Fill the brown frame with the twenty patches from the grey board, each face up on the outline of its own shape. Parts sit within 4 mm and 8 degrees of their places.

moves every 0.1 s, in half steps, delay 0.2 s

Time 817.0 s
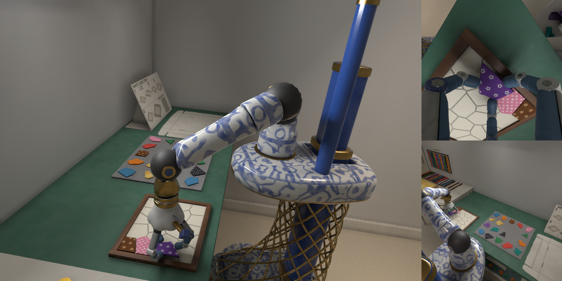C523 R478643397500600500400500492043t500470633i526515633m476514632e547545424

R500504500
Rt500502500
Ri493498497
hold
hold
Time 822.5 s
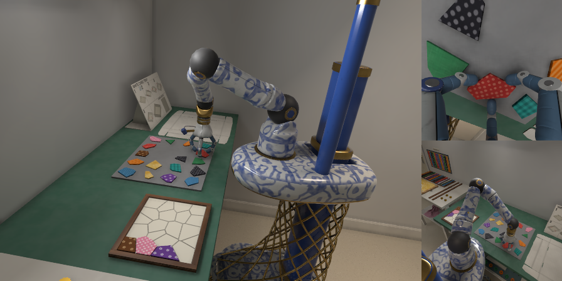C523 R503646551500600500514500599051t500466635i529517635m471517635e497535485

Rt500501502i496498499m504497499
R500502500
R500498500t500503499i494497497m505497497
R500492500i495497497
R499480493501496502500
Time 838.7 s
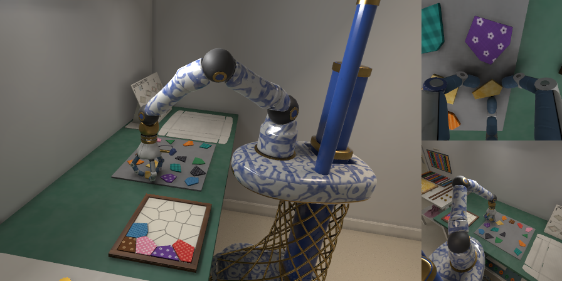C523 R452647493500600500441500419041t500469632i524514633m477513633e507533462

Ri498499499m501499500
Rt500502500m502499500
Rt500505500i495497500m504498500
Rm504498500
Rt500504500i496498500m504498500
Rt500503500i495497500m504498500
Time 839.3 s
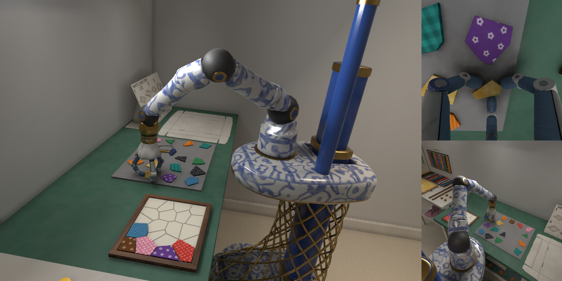C523 R452647493500600500441500419034t500474632i521512632m479512633e507533462

Rt500500499i498499498m502499498
Rt500502498i495497496m505497497
Rt500503497i494497495m506497496
Rt500503498i496498497m505497497
Rt500502499i497499499m504498498
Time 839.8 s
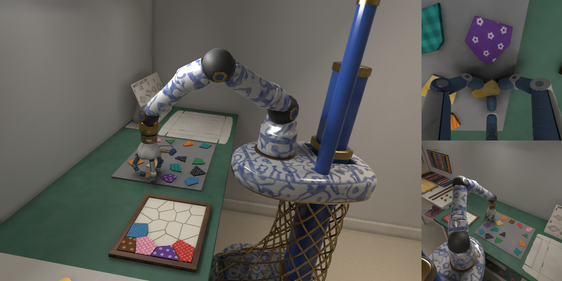C523 R452647493500600500441500419029t500476632i518510632m481511633e507533462

hold
hold
hold
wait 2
R501496502
R500490500
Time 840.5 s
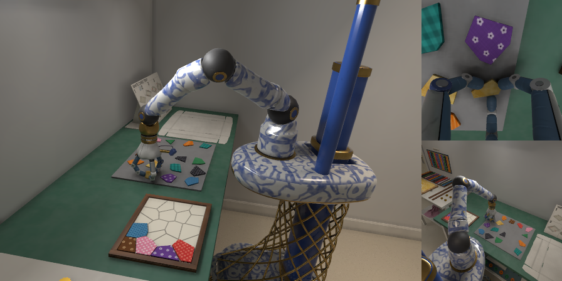C523 R452647493500600500441500419029t500476632i518510633m481511633e507533462

R500476494500504500500
R503464485500508500500
R509468458500518500500
R515476430502532499500e537494451
R518484404502546499500e546506433
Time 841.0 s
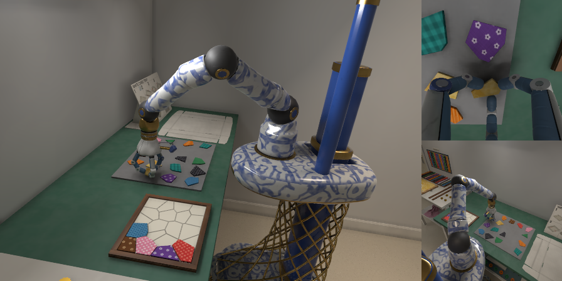C523 R452642492500600500439500421029t500476632i518510633m481511633e509529462

R523490387502556499500i495499497m504497497e553510429
R526494379500558497500t500503498m505496497e556514433
R525498374499560498500i495498497e555520435
R525504374502560499500e554528439
R525506377502560499500i496498498e550532445
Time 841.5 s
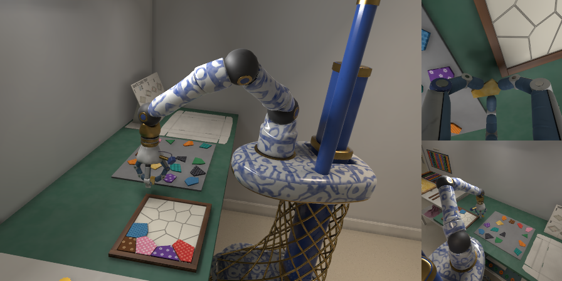C523 R458637464500600500411500455029t500476632i518510632m480511633e523530445

R525510377500560500500e545536451
R525512383499558498500e541538458
R524512394499554498500e533540465
R518512409500546500500
R513510432500534500500
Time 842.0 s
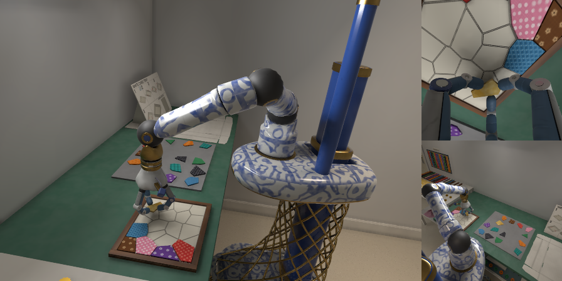C523 R464639430500600501401500511029t500476632i518510632m480510633e537540430

R510508453499524498500
R504504473497514500500
R501502489498506501500t500502499i498499499m504497497
hold
R500500500
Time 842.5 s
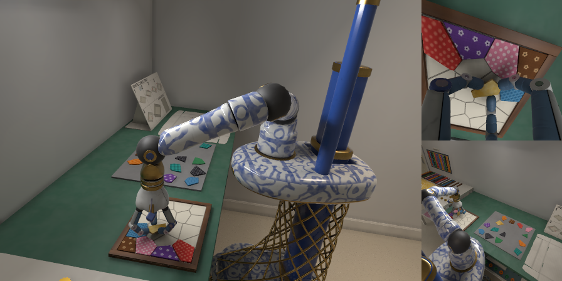C523 R467642412500600500408500540029t500476632i518510632m480510633e541547425

hold
hold
hold
R500504500500492500500
R500508500500486500500
R501510502500488500500
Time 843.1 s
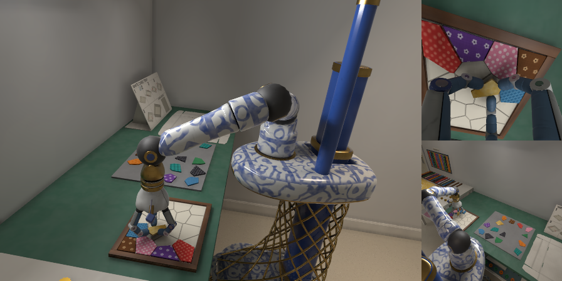C523 R467642412500600500409500540029t500476632i518510632m480510632e541547425

R501510502
R500508500
hold
hold
hold
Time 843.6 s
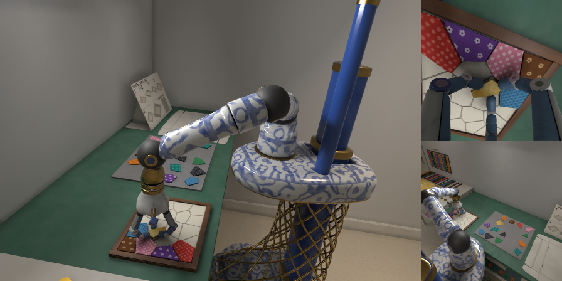C523 R468644412500600500406500533029t500476632i518510632m480510632e540548425

R498500501t500501499i499500500m502499499
Rt500501500i499500500m501500500
R500496500t500499500i501501500m499500500
R500488500t500498500i502501500m498501500
R498476507500498500500t500497500i503501500m497501500
R494466518500496500500t500493500i508504500m494504500e502480506
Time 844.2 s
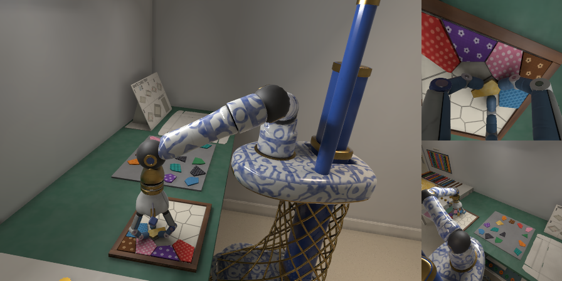C523 R467644412500600500406500533029t500476632i518510632m480511632e540548425

R485468541500488500500t500493501i508505501m493505501e493478511
R477476566500482500500t500495501e481474518
R467484595500476500500e469470528
R463486615498470501500e457472536
R461488621498468501500i501501500e451474541
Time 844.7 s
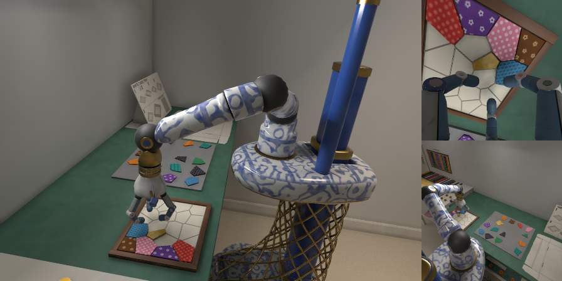C523 R464637424500600500403500523047t500468633i527515633m473515633e539542428

R459492623500466500500e446480545
R458496624500466500500e442486549
R459500626500468500500e441490554
R459504626501468502500e439496559
R459510623501466502500e439504561
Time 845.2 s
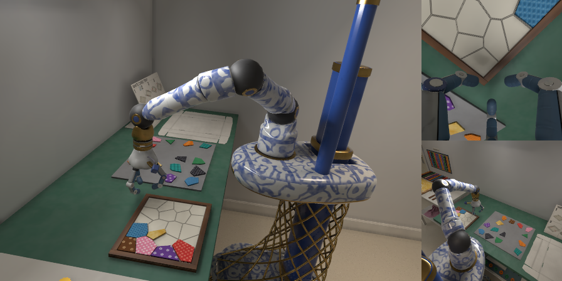C523 R453635458500600499400500491049t500467633i528516633m472516633e524535440

R459512623501466502500e439510567
R461514624498468501500e440514571
R459516623498468501500e441522576
R460516620500468503500
R465516608500470503500
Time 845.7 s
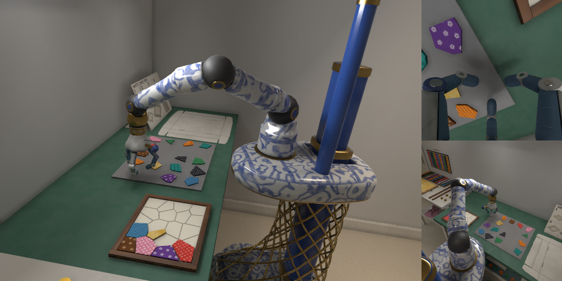C523 R442638493501600499408500461049t500467633i528516633m472516633e507537459

R472512594501476502500
R478510570501482502500
R484508547500488503500
R492504525501494502500
R496502511501496502500
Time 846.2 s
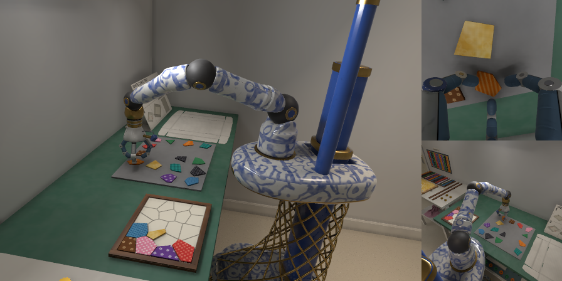C523 R433642518501600500420500440049t500467633i528516633m472516633e495543479

Re497506497
R500500503
hold
hold
hold
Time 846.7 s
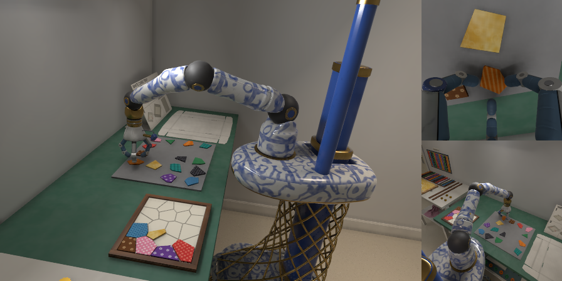C523 R433643521500600500422500438049t500467633i528516633m472516633e494545481

R503506497t500499501i501500501m499501501
R505514496
R503518497
R500516500
R500512500
R500506500
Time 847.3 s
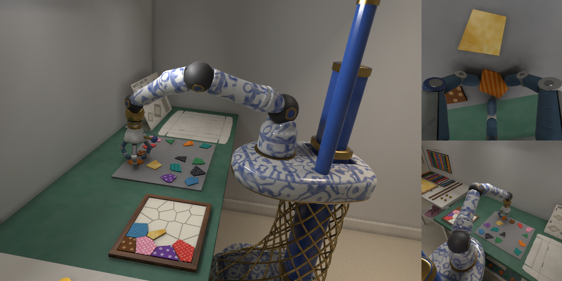C523 R433645520500600500422500438051t500467634i529516634m471517634e494546481

hold
hold
Rt500506499i496498498m504497499
R500504500
Rt500504499
Rt500497501i499500500m505497500
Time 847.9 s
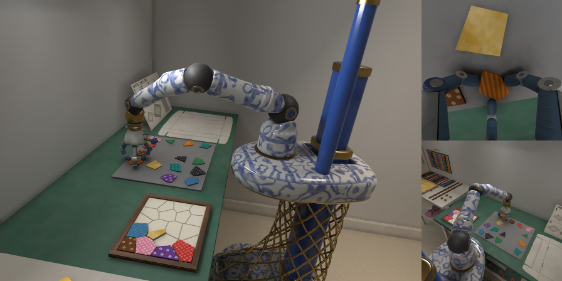C523 R433647521500600500422500438046t500470633i527515633m473516633e493546481

Rt500498501i497498499m502499499
Rt500501500i494497498m505498498
R503496500i494497497
R502490499
R503476495t500501499i496498498
R507466484t500502499i495498498m505498498
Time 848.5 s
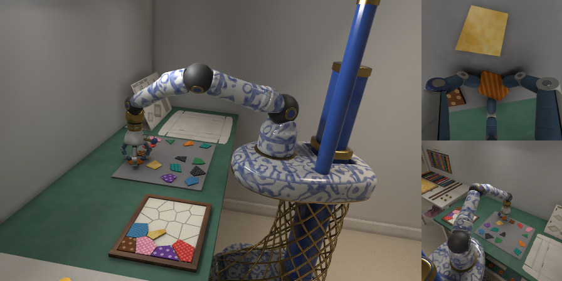C523 R433646521500600500422500438042t500470633i525514632m475514633e493546481

R517468457
R526478428e530470446
R539484400i495497498e542468428
R547486382500498497500e551466421
R551488374500496497500e557470421
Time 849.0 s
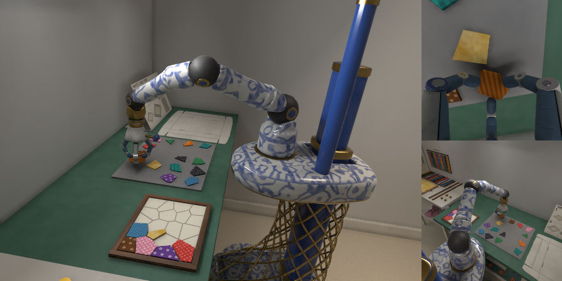C523 R437640511499600500422500438042t500470633i525514632m476513632e498539474

R550492372e559476427
R551496371e561480433
R551500371499498498500m504498498e562486437
R551502371500496497500e561494441
R551504371e560498444
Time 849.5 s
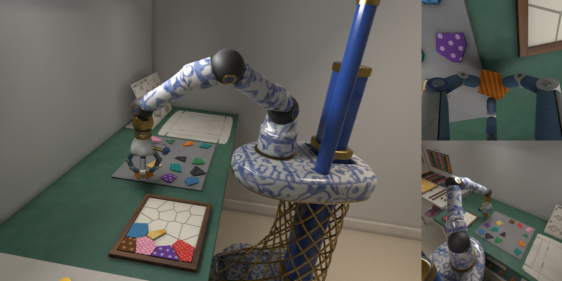C523 R450637476500600500423500437042t500470633i525514633m476513632e515531453

R552508373500498500500e559504448
R551510374500498500500e557510452
R549510375499498498500e554518455
R549510378499498498500
R545508389
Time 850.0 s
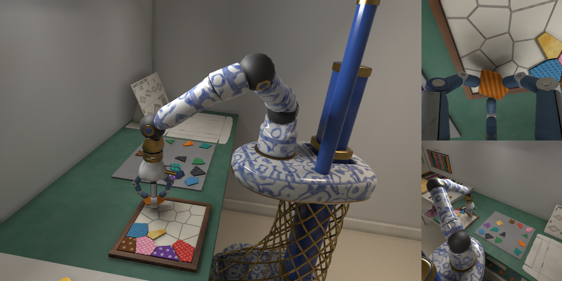C523 R464639440500600501424500435042t500470633i525514633m476513632e532531437

R538508405500498500500t500503498
R529506429
R520504452i496497498e518514485
R511502475e511510491
R505502488497498500500
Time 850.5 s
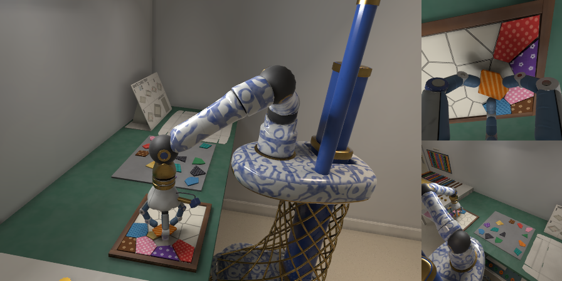C523 R475641412500600501425501434042t500470633i525514633m476513632e543537429

hold
hold
hold
hold
hold
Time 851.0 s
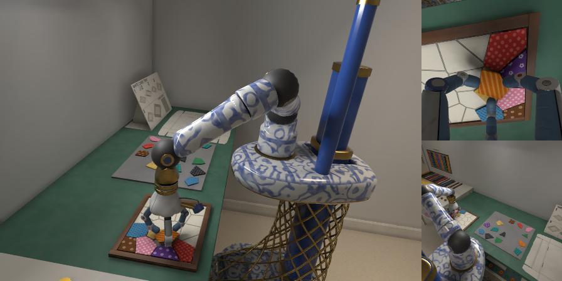C523 R477642408500600500426500433042t500470633i525514633m476513632e544538427

R496504501
R494508502
R497512503
R501510502
R500506500
R500504500
Ri496496498
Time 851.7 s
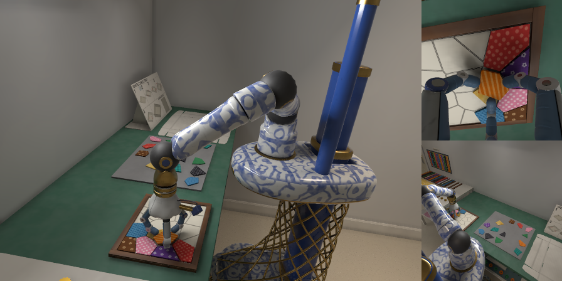C523 R476644409500600500426500433042t500470633i525514633m476513632e543539427

hold
hold
Rt500502499i497497498m502499499
R502500499t500501500i499499500m501500500
R502498499t500500501i500501500m499500500
R501492502t500499500i501501500m499501500
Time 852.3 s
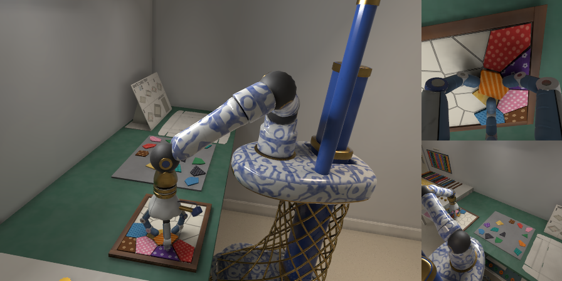C523 R476644409500600500426500433042t500469633i526514633m476513632e543539427

R499478508
R498468520501504502500t500499500i502501500m497502500
R494472546503510500500t500500499m497502500
R492480577502514499500e496470517
R488484607499520498500e489466525
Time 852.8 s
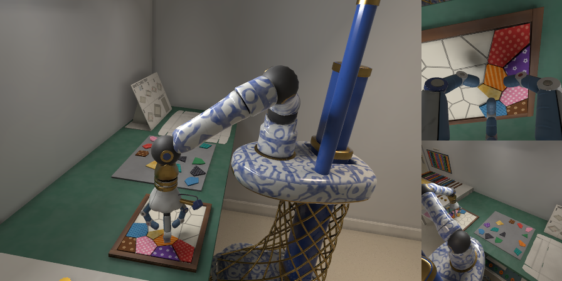C523 R476639412500600500424500435045t500469633i527515633m474514632e544536428

R487486628500524500500e480462532
R488488638500526500500t500499500m500501500e471464537
R486490642503526500500e465470540
R486492642503526500500e459478542
R485494641500526500500e453486544
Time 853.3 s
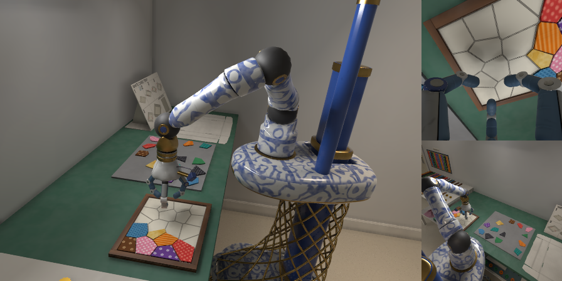C523 R473636445500600499412500452047t500468632i528515633m473516632e540526436

R486496642502526499500e449492545
R486498642503526500500e443498548
R486502642503526500500e440504553
R486506642502526499500e435510560
R486508642500526500500e433516564
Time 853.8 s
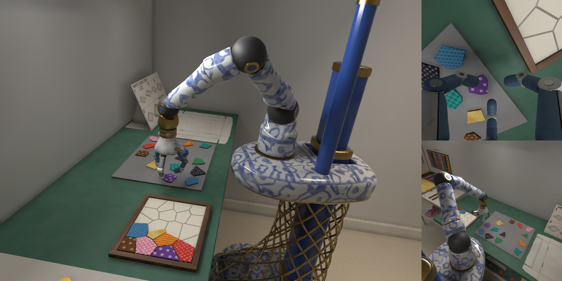C523 R470635485500600500403500476048t500468632i528515633m473516632e526522449

R486510642501526502500e434522568
R488512641501526502500e437528574
R488512641501528502500e440534581
R486514642501526502500e445536587
R488514641502526499500e449542592
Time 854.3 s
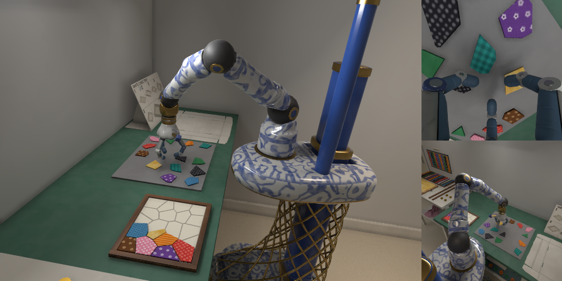C523 R467638524500600499400500501048t500468632i528515633m473516632e507527469

R488514638502526499500e457546596
R488514635501526502500e467546598
R489510624501522502500e476544590
R491508604501520502500e486540580
R492506577501516502500e493530560
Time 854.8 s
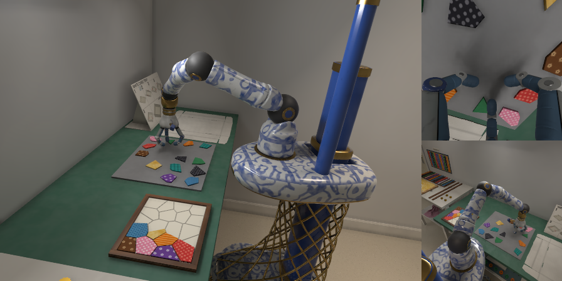C523 R463641563501600499403501526048t500468632i528515633m473516632e494539495

R494504555501510502500e498522541
R497502531
R499500511501502502500
R498500501
hold
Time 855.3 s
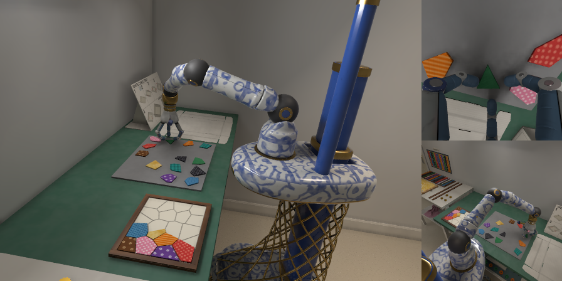C523 R462643579501600500407501536048t500468632i528515633m473516632e492548511

R500500500
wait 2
R507506499500502500500t500502500i498499499m502499500
R515514496t500505500i496498499m504498500
R510516497500502500500t500504500i495498499
R504514499i496498500m504498500
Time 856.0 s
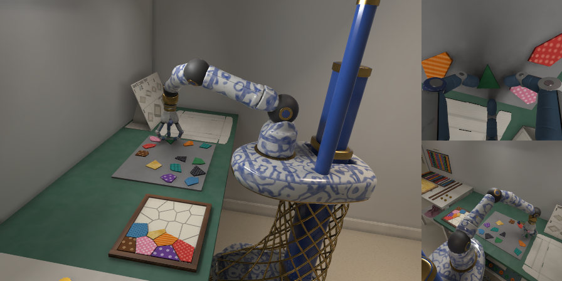C523 R463643580500600500407500537047t500468632i528515633m473516632e492548511

R502510499t500501500i499500500m500499500
R500504500t500504499i498499499m502498499
R500502500t500502500i498499500m501499500
hold
Rt500502499i496498498m504498498
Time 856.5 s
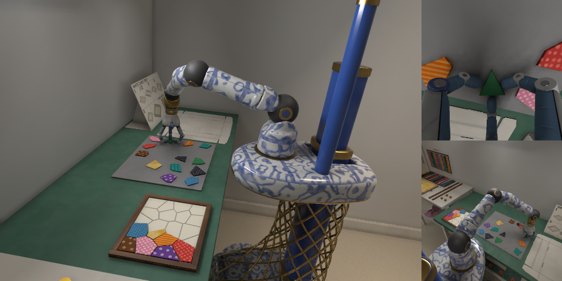C523 R464647579500600500407500537038t500473632i523513632m477513632e491548511

Rt500503499i495497498m506497498
Rt500502499i497498499m504498499
Rt500502499i497498499m503498499
Rt500503501i502501502m498501502
hold
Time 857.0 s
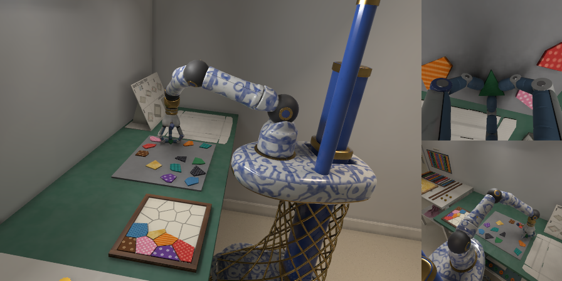C523 R464647579500600500407500537027t500477631i518510630m482510630e491549511

Rt500499501i500500501m500500501
Rt500500499i496498498m504498498
Ri496498498m504498498
Rt500503499i496498498m504498498
Ri497498499m503498499
hold
hold
R500500500
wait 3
R500496500
R500488500
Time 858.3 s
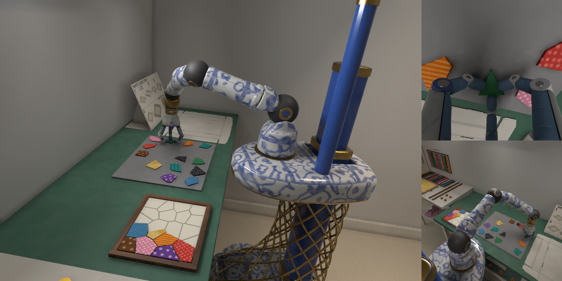C523 R464647579500600500407500537025t500478632i518510632m482510631e491548511

R500478494500498500500
R504472483500494500500i496497498m504498499
R508476457500482500500
R512482430500472500500e510462440
R516484401500462500500e517454421
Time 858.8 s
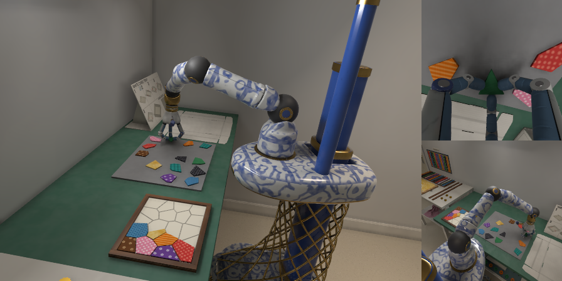C523 R465642576500600500406500534025t500479632i518510632m483510632e492545509

R520486381500452500500e528444412
R524490373500448500500e536444412
R524492370500448500500e543448417
R523492369499448498500e549452422
R523492369499448498500e553456427
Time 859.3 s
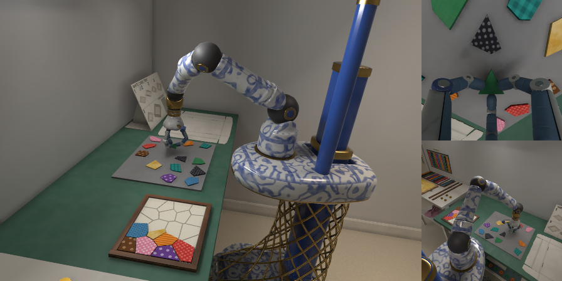C523 R470638546499600501400499492025t500478632i518510632m483510632e499531488

R524494370499448498500e556460433
R524498370499450498500e556464440
R523500371499450498500e559470446
R523500371500448500500e559476448
R524502370500448500500e555482451
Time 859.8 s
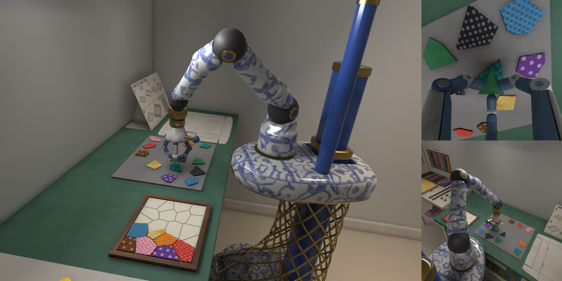C523 R476637509500600500416500445025t500478632i518510632m483510632e514518468

R526504372499448498500i496497498m503497497e554488455
R524506373499450498500e551494458
R526506372499450498500e549498459
R526506372497448500500e545502460
R523506371498448501500
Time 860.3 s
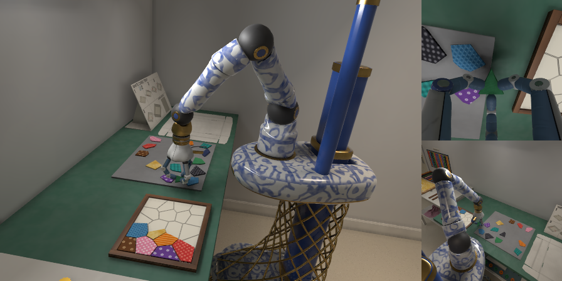C523 R483638473500600501453501412025t500478632i518509632m483509632e530514454

R524508373500450500500
R524508373499450498500e536518462
R524506373497450500500e533520462
R525506377497450500500e529522466
R523504390497454500500e522524471
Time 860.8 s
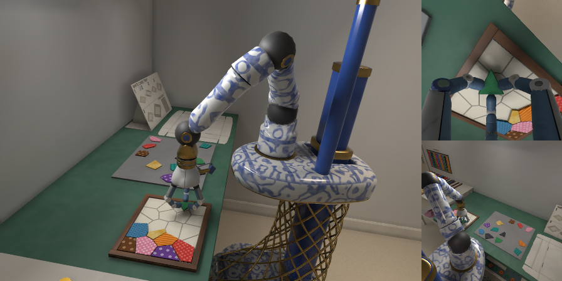C523 R489641437500600501501501400025t500478632i517509632m483509632e543517443

R517504405497462500500
R513504429498472501500
R509502451498480501500
R505500472499488498500
R501500489
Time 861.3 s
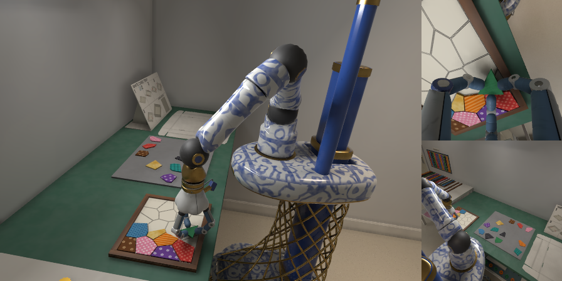C523 R494642411500600501537501407025t500478632i517509632m483509632e549524435

hold
R500500500498500501500
hold
hold
hold
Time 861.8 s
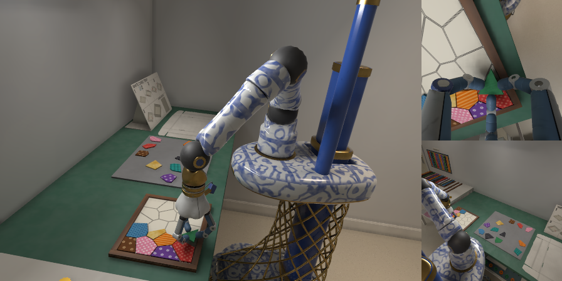C523 R494642408500600500541500409025t500478632i517509632m483509632e549525434

R504504502500496500500t500504498i497496497m503498498
R508510501500492500500
R506512500500494500500
R500510500
R500508500
hold
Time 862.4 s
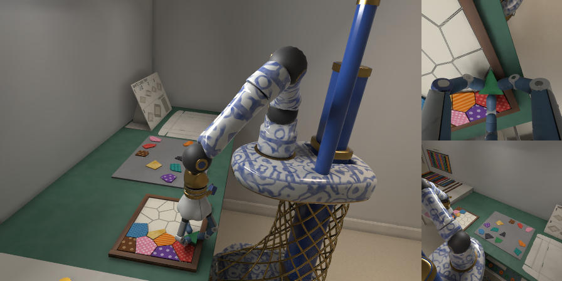C523 R496644408500600500544500410025t500478632i518509632m483509632e549525434

hold
hold
R498500501t500502499i498498499m501499499
Rt500501500i499500500m501500500
R499498498500502500500t500499500i501501500m499501500
R500492500t500498500i502501500m498501500
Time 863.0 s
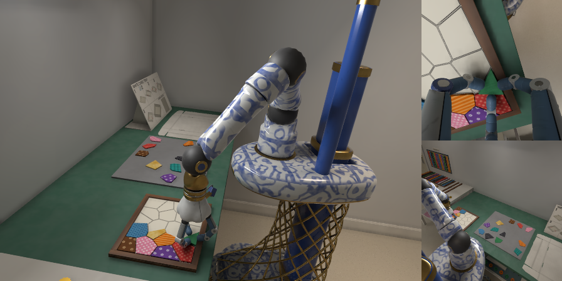C523 R495645408500600500544500410025t500478632i518509632m483509632e548526433

R500478506t500497500i503501500m497501500
R499466517t500494500i506504500m494504500
R495470544e504470520
R491478570m496503500e496468527
R487484597500502500500i502501501m498502501e485462541
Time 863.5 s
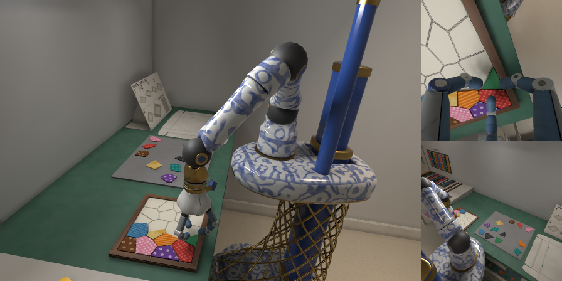C523 R495640411500600500543500410035t500473632i522512632m479512632e549522435

R487486618e477460551
R486488627502504499500
R484490628
R484494628501502502500
R484496628501502502500e465478555
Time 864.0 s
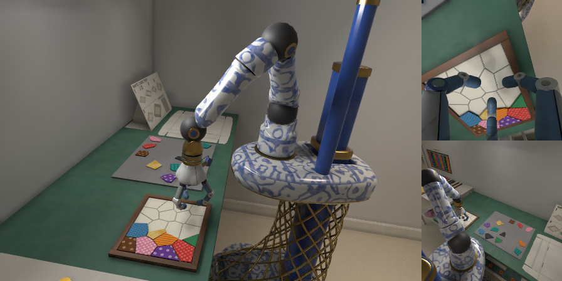C523 R492636441500600500541500409041t500471632i525514633m476514633e544512447

R483500629500504500500e461488551
R483506629
R483508629503502500500
R484510628503504500500
R484514628e449508564
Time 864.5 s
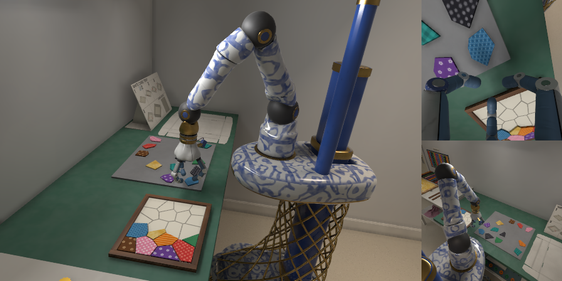C523 R488636477500600499539499408041t500471632i525514633m476514633e533506464

R486516629500502500500e450512565
R486514629501502502500e453512581
R486514624501504502500e464508600
R487514612e474510603
R488510598e485510591
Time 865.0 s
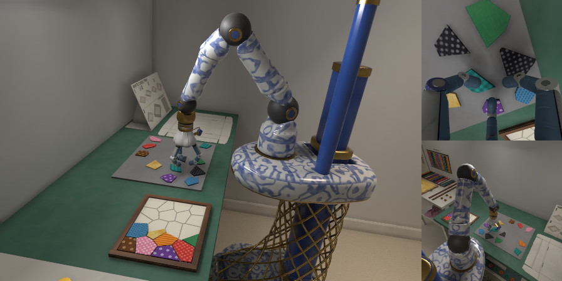C523 R484640513500600500537500407041t500471632i525514633m476514633e519508485

R492506575501502502500e492508569
R494504549e497506547
R496504527e498504525
R499502511e498502510
R501500504e500500503
